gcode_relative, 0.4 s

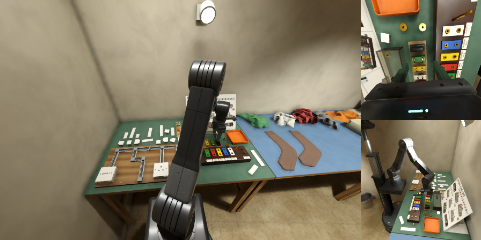R 500 -297 109, 0 0 -100, -100 -4 0, 66. Base. Camera -82 -7 704, 79 -6 -61, -7 -100 0

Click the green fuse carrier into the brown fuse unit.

G91 G1 X7.5 Y6.1 Z-26.9
